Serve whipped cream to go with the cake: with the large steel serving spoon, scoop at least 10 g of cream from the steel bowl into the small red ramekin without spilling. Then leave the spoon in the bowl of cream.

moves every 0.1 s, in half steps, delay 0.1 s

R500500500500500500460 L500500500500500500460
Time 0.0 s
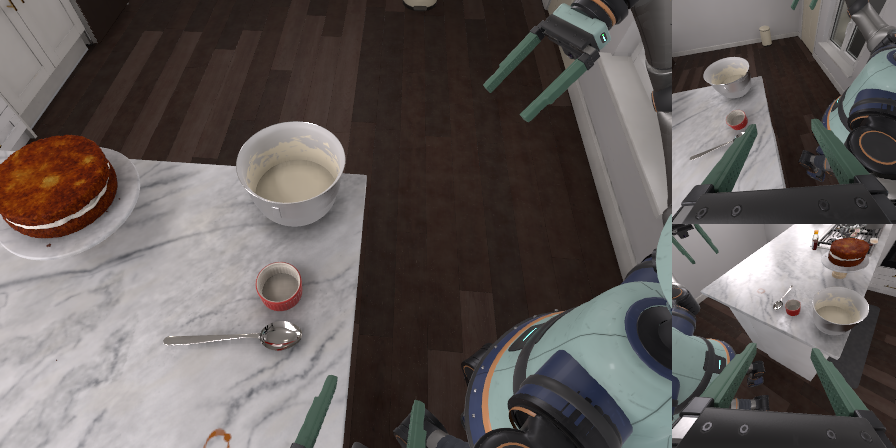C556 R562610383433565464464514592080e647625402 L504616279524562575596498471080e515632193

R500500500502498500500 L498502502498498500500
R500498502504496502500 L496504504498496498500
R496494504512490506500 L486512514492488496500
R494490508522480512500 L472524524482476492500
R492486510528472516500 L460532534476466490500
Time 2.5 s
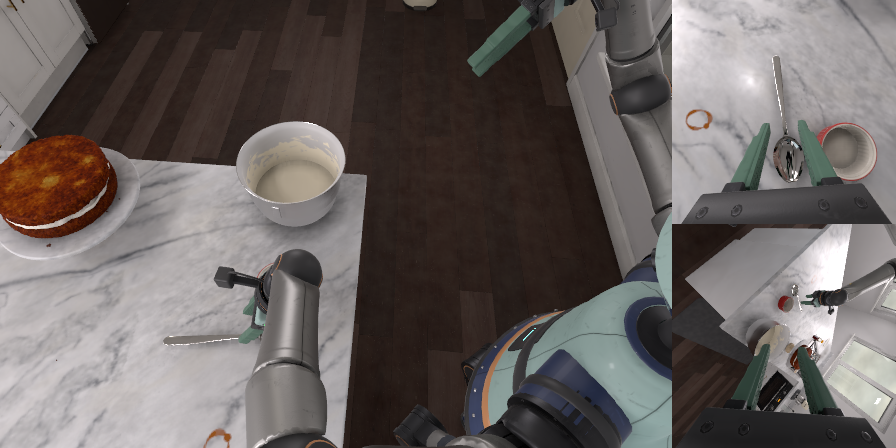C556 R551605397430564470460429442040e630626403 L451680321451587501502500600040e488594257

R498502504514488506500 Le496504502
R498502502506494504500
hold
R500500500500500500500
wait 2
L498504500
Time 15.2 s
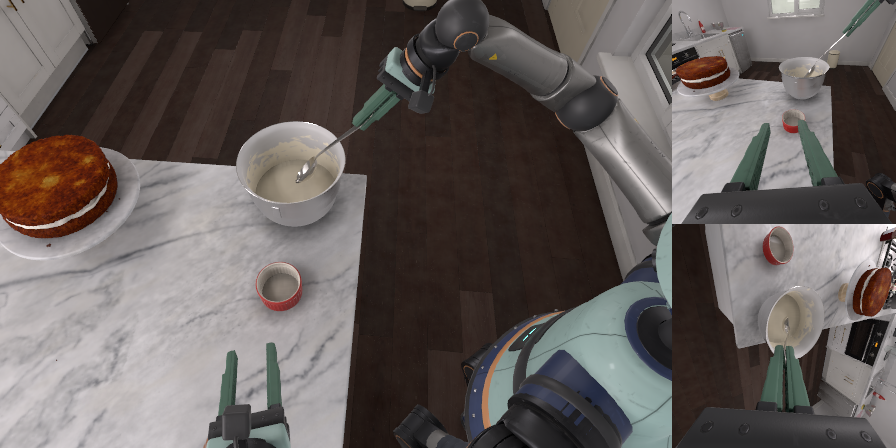C556 R506631394446583512418445517003e598619390 L465640298484545588598497520040e499669208

R490554504498500490500
R490546502498500494500
R490542502
R492540504500500502500
R492536502502500508500
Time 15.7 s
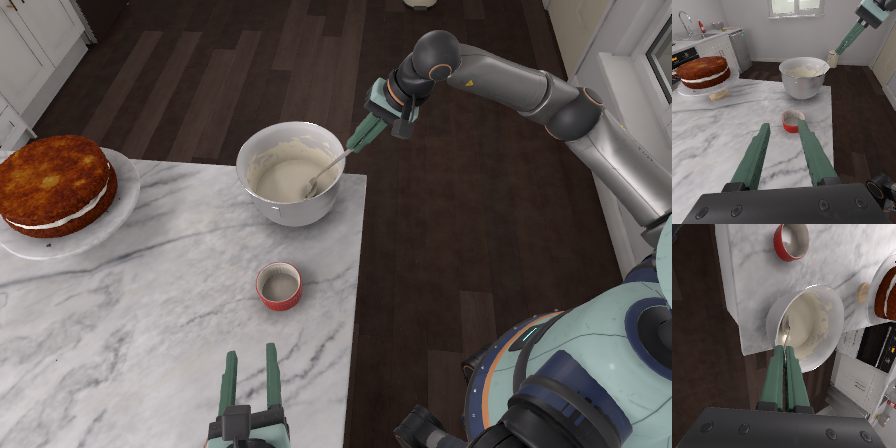C556 R504645395451586511416449518003e596625391 L465640298484545588598497520040e499669208

R492534502502500514500
R492528502502500516500
R492522502504500518500
R490518500504500518500
R490514500504498518500
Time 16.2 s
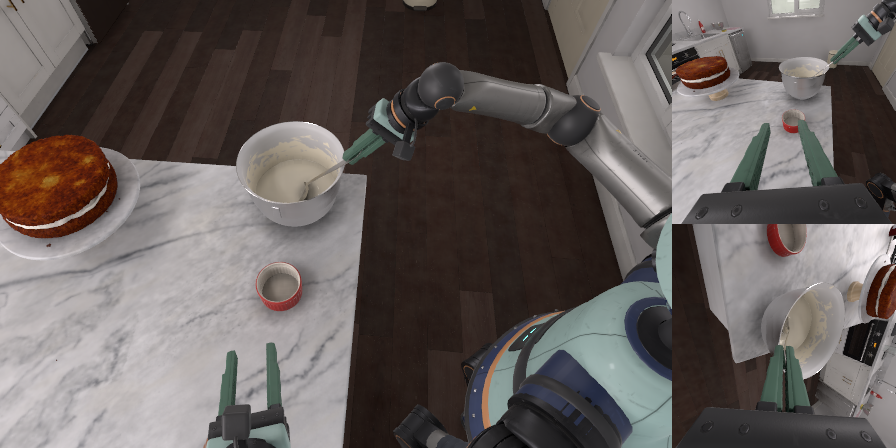C556 R501653396440579514423438517003e601634396 L465640298484545588598497519040e499669208

R490510502504498518500
R492506502504500518500
R494502500504500520500
R500498500504500522500
R506494498504500522500
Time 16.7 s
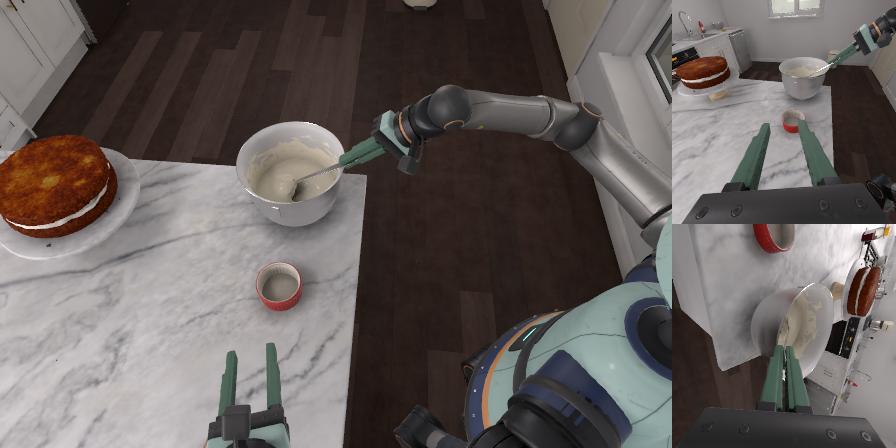C556 R499655396428567516434426514003e607640399 L465640298484545588598497519040e499669208

R512488496504500522500
R516480496504500522500
R520466496504500520500
R524450496504500516500
R524436494502500512500
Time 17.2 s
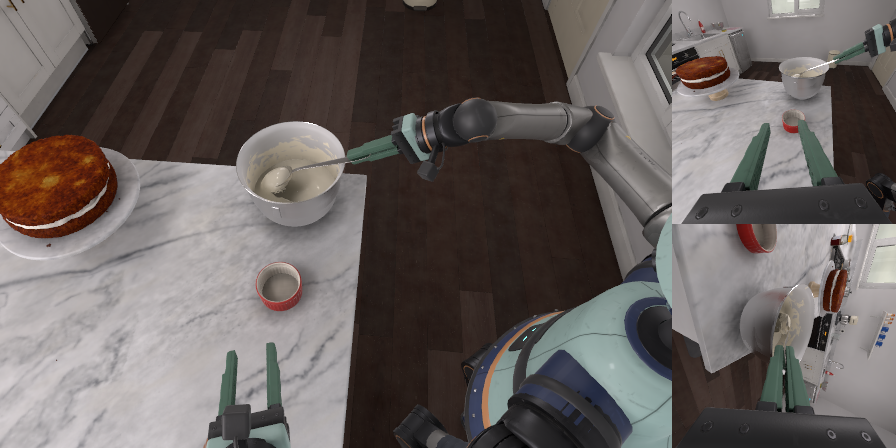C556 R504649395416551519450414511003e616646402 L465640298484545588598497519040e499669208

R526422494502500510500
R524420492498500508500
R520424486490502506500
R512440478472508504500
R500458466454514502500
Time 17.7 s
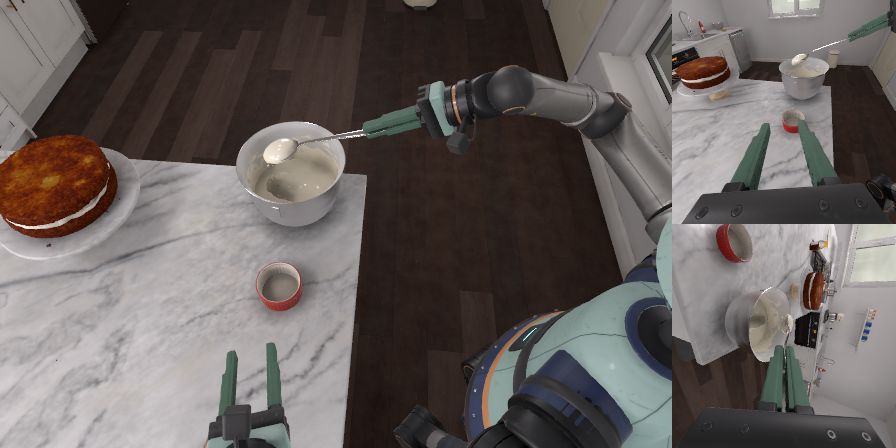C556 R510630392413547517456412516003e620639403 L465640298484545588598497520040e499669208

R492470456442518500500
R488474452438522498500
R488476452438524494500
R486474450438526492500
R484476452440526492500
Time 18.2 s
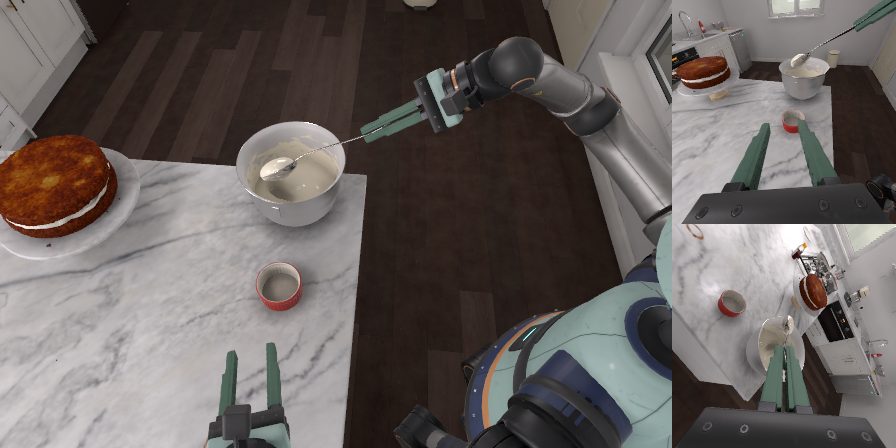C556 R508622380418557505460438568003e610632400 L465640298484545588598497520040e499669208

R482480452440528490500
R482490456442530488500
R484502460444534488500
R484514464446536486500
R486522468446538486500
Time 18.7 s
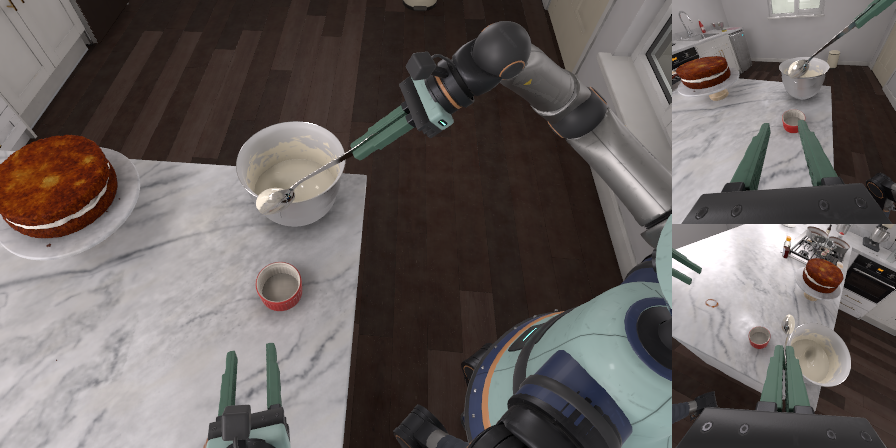C556 R503620368425566493481489598003e599627393 L465641298484545588598497520040e499669208

R484528468446540486500
R484530470448540484500
R484528470448540482500
R484528472450542482500
R486526476452544482500
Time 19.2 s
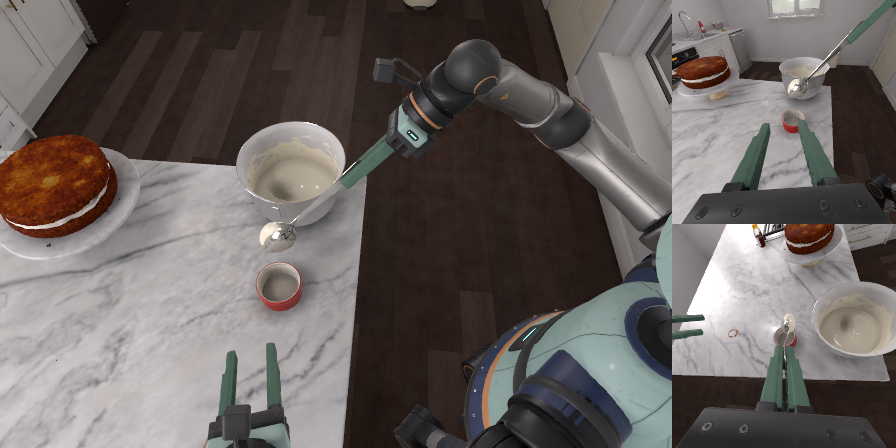C556 R499627360433573485520537591003e592628389 L465640298484546588598497520040e499669208

R490520484452546484500
R492518490454548486500
R492518494454548486500
R494516494458546486500
R496514496460542486500
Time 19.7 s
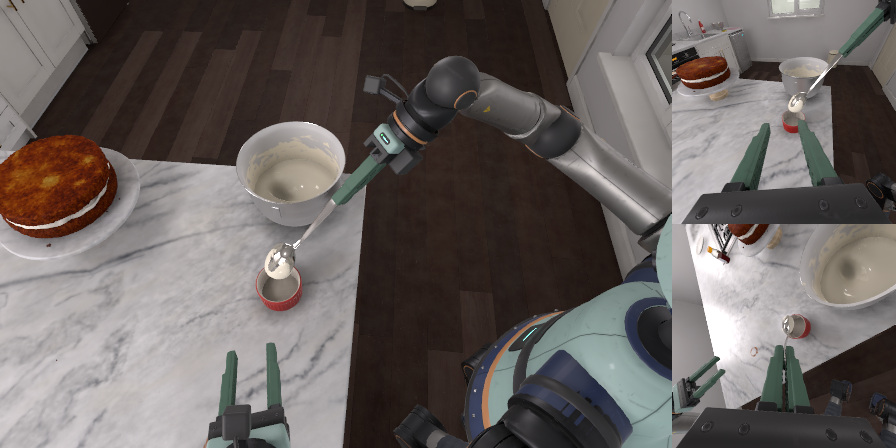C556 R496633356437575481560563550003e588631386 L465640298484545588598497520040e499669208

R496512496470532488500
R498508498482520494500
R500502498492510498500
R500500500
hold
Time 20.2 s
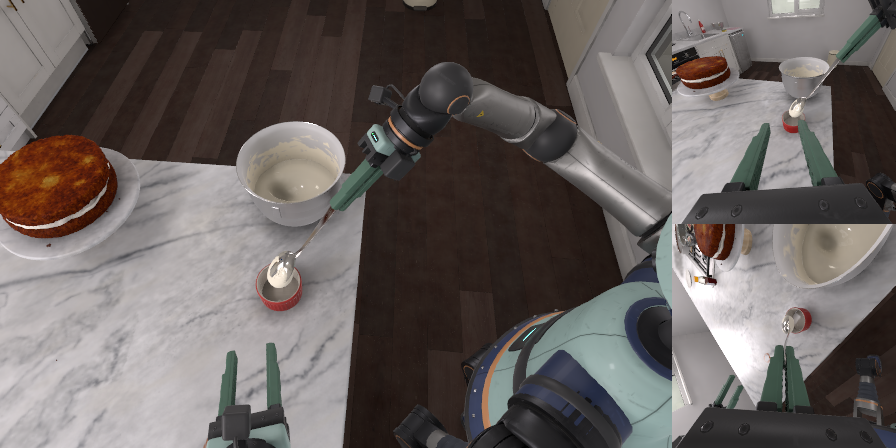C556 R496635355438576480572565523003e587632386 L465640298484545588598497520040e499669208

hold
hold
hold
hold
hold
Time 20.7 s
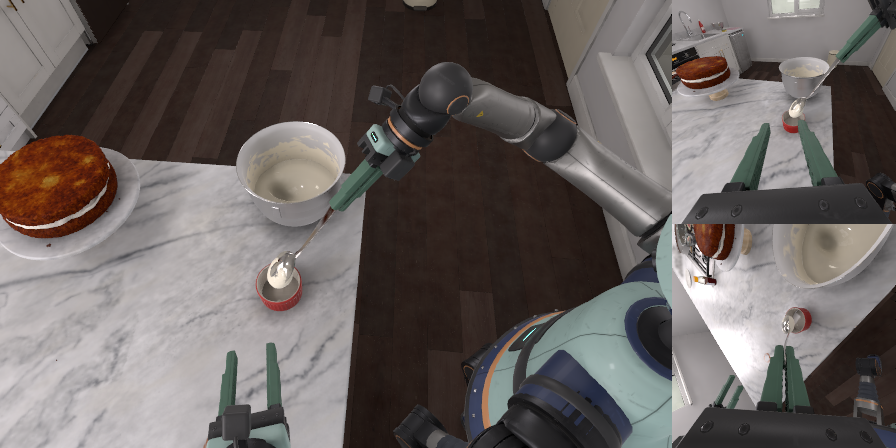C556 R496636355438576479572565523003e587632386 L465640298484545588598497520040e499669208

hold
hold
hold
hold
hold
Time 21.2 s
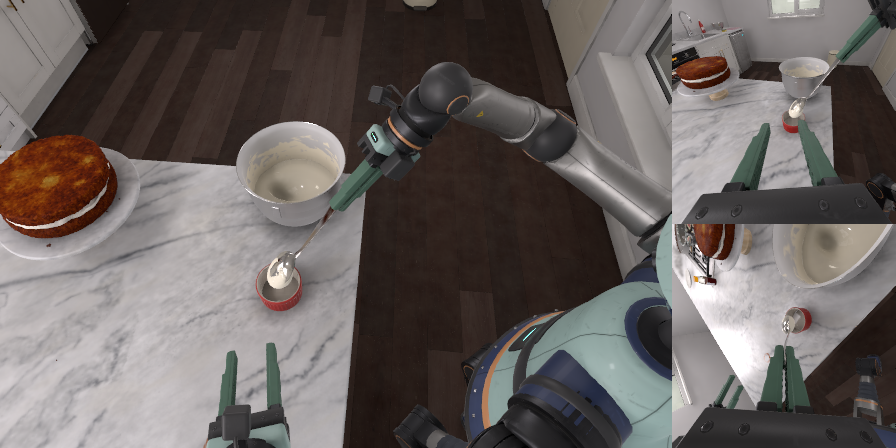C556 R496636355438576479572565523003e587632386 L465640298484545588598497520040e499669208

hold
hold
hold
hold
hold
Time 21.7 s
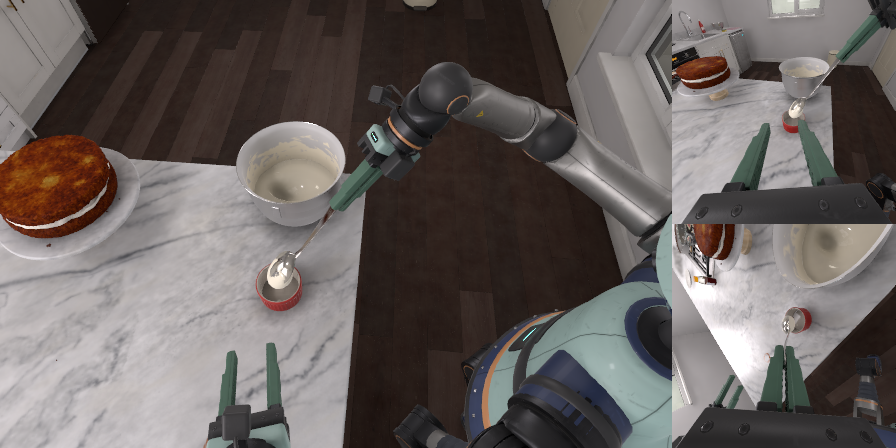C556 R496636355438576479572565523003e587632386 L465640298484545588598497520040e499669208

hold
R500504500
R498510502
R496524502
R494536502500500502500
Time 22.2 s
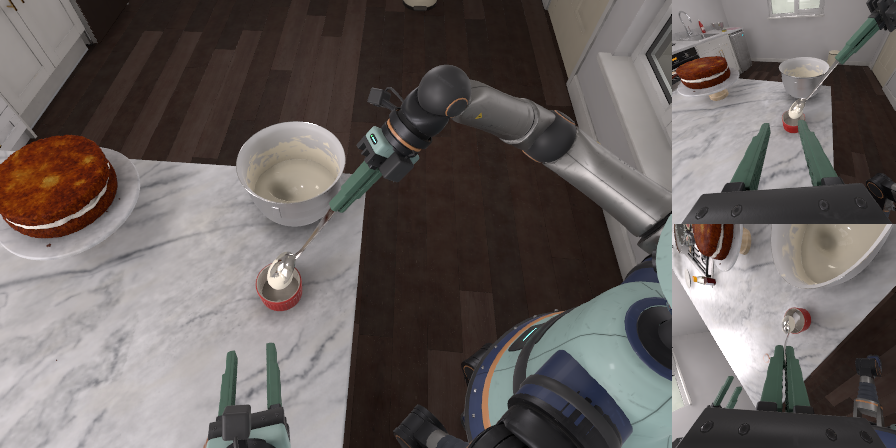C556 R495637356438576479572565523003e587633386 L465640298484545588598497520040e499669208

R494544500
R496544500
R500544500498500504500
R506542502496500508500e516546514
R518538504494500514500e532558522
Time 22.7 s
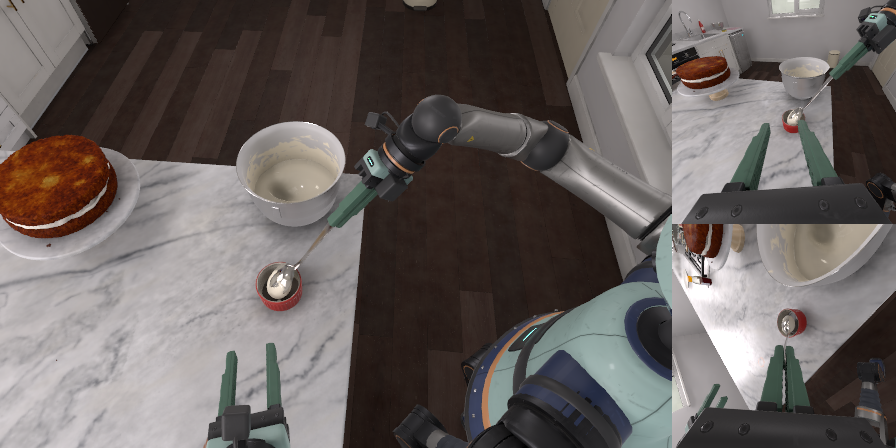C556 R494649356436574479571567523003e589641388 L465641298484545588598497519040e499669208

R526532508494500520500e546564526
R530530508494498520500
R530528508494498518500
R530520508494500516500
R530512510494500514500
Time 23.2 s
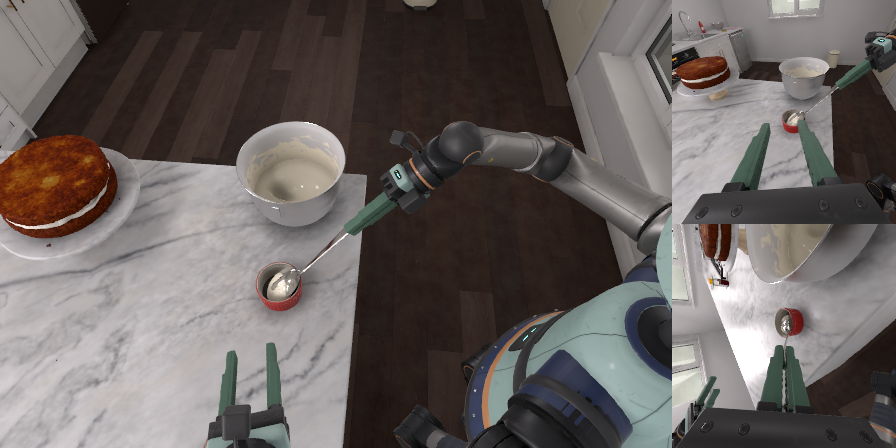C556 R501658358425561475558579519003e601658395 L465641298484545588598497519040e499669208

R530506510496500512500
R530504508496498510500
R528504506496498508500
R526502506498498506500
R526502508498500506500
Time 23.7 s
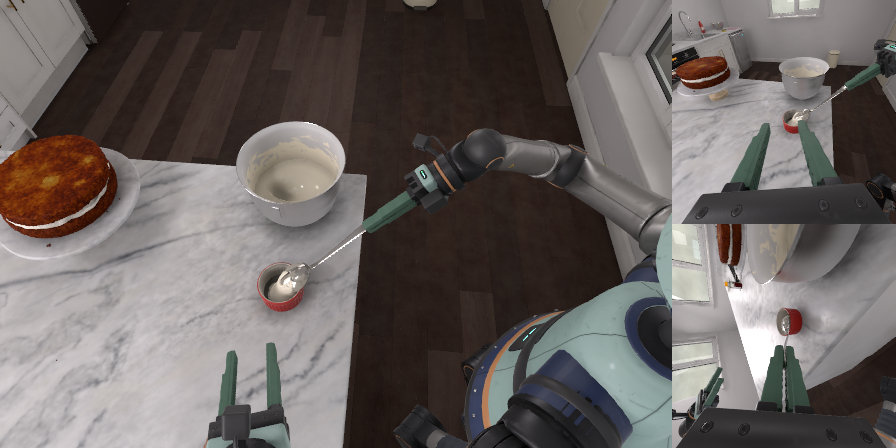C556 R509660360419552474550585516003e613666397 L465641298484545588598497519040e499669208

R526502508498500506500
R522496506498500504500
R514490504498498502500
R504480502
R496470500500500500500
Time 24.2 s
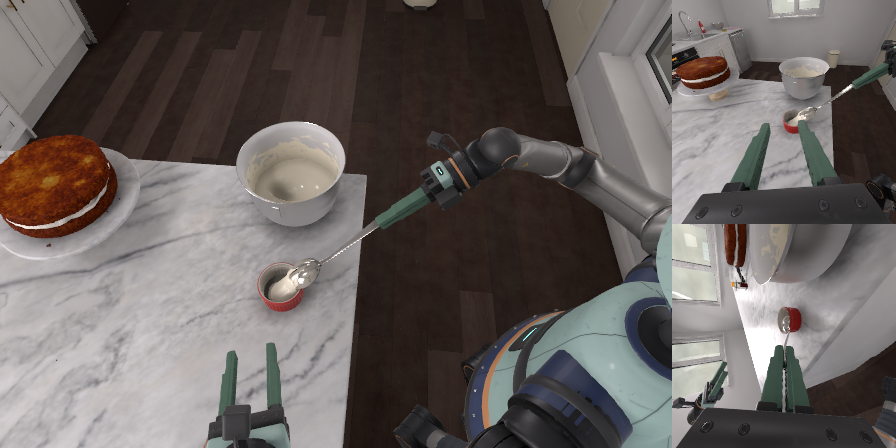C556 R515659362417548472546587515003e620669398 L465640298484545588598497520040e499669208

R488462496502502498500
R480458494502500496500
R468452490502500494500
R460448488502500494500
R456446486504500492500
